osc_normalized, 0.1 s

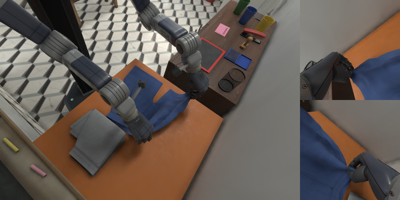R 589 40 58, 1 0 -100, 97 26 1, 0, tips 12 46 121, 17 61 125, 3 61 125, -12 54 122, -28 56 109. L 586 313 100, 1 -1 -100, -96 -27 -1, 0, tips 15 -47 121, 21 -56 125, 4 -54 123, -12 -50 122, -27 -52 109. Camera 685 -80 625, -31 36 -88, 60 79 12

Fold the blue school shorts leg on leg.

[-0.013, -0.002, 0.013, 0.007, -0.017, 0.000, 1.00, 0.000, 0.000, 0.000, 0.000, 0.000, 0.000, 0.000, 0.000, 0.000, 0.000, 0.000, 0.000, 0.000, 0.000, 0.000, -0.028, -0.006, 0.041, -0.002, -0.006, 0.001, 1.00, 0.000, 0.000, 0.000, 0.000, 0.000, 0.000, 0.000, 0.000, 0.000, 0.000, 0.000, 0.000, 0.000, 0.000, 0.000]
